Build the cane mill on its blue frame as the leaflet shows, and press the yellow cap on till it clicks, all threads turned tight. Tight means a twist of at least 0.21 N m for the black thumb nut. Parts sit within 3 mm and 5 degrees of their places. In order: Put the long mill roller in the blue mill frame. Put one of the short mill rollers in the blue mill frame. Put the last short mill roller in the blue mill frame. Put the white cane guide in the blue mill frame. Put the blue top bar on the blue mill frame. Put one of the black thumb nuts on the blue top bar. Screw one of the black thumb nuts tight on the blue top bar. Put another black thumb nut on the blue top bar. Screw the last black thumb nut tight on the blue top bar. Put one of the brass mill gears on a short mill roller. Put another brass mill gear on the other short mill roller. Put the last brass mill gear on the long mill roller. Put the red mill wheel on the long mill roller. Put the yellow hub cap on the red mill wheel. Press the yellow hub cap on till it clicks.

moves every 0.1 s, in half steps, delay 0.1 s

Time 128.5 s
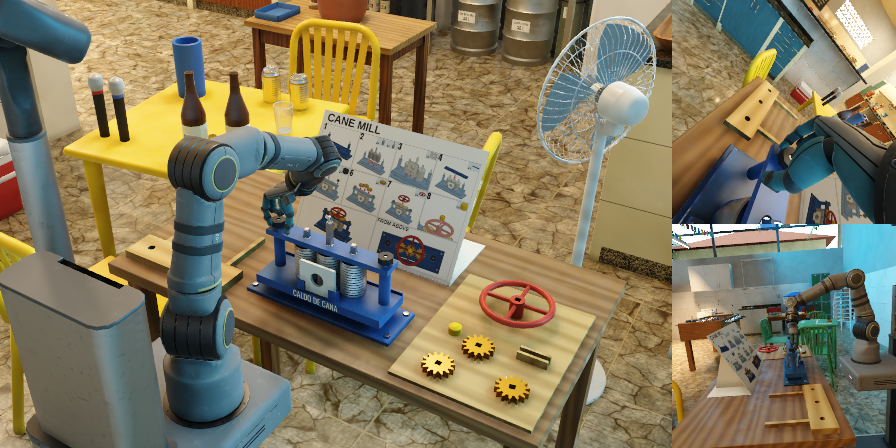C531 R471706590499600499426500567026t514516604i516574605m505536563e448636516

R493504587i498488500
R433502533i499494500
R404498477i499498500
R425498424
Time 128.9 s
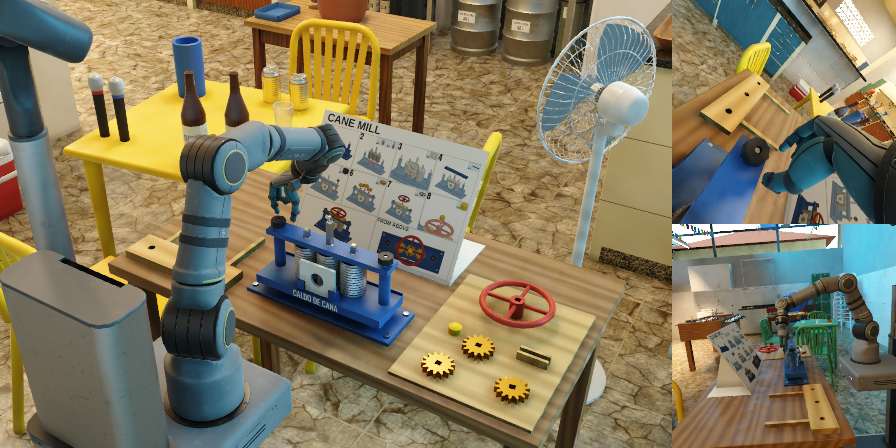C531 R467706599500600499427500568022t511515604i513562605m505536563e448637520

R460498404i500501500
R501498442t513506501
R536498501t513511500
R548502534t504504500
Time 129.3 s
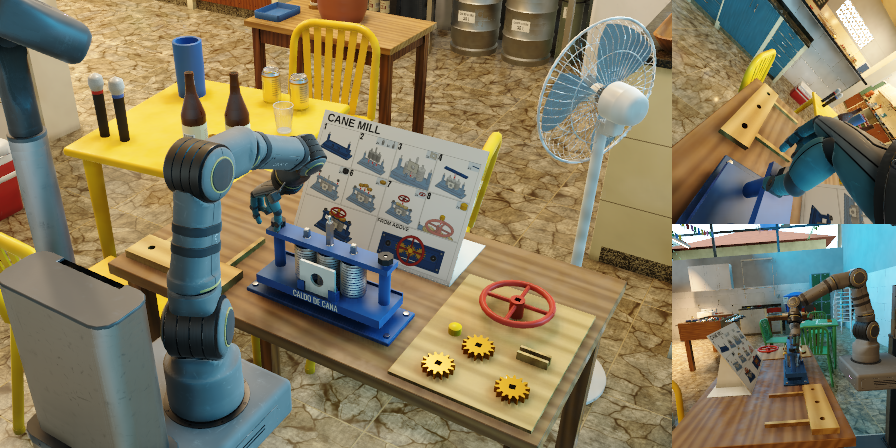C531 R463706589500600500426500568022t512515604i513563605m505536563e447634511

Rt501501500
R516500513t498499500
hold
hold
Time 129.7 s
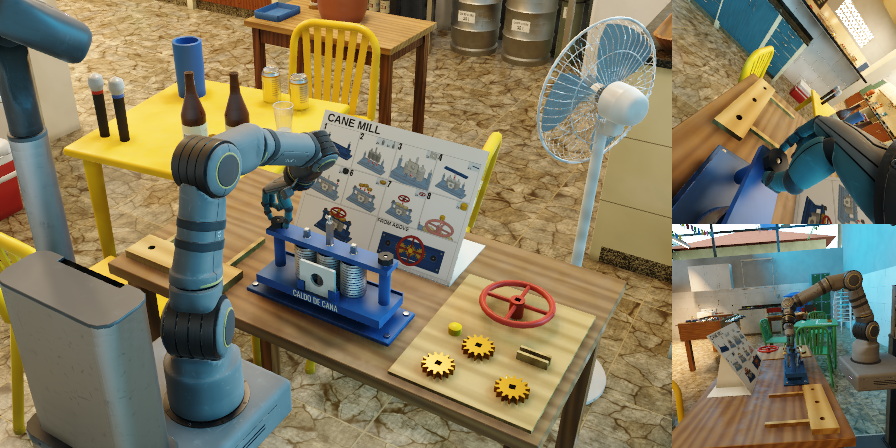C531 R468706593499600499426500568021t513516604i513563605m505536563e448635516

hold
R475498471
R457498444
R482498441
R530500464
